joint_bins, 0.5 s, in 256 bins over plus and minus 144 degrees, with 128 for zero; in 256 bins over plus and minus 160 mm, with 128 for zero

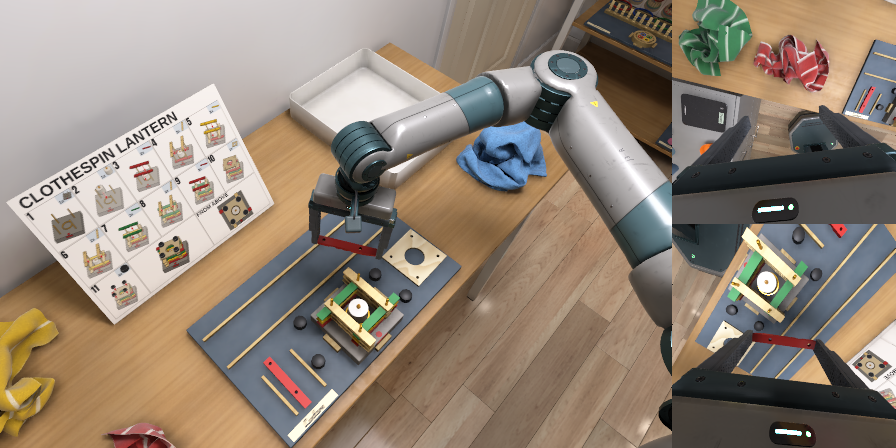R joints 95 58 -95 108 -89 87 -48, 577 -352 133, 3 0 -100, 99 14 3, 114. L joints 111 35 -98 81 -74 97 -135, 677 244 305, 0 0 -100, 0 -100 0, 128. Torso joints 728. Base. Camera 444 99 898, 18 -52 -83, -93 -37 3

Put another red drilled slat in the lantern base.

128 125 129 141 129 129 103 207 128 128 128 128 128 128 128 255 126 128 128 128
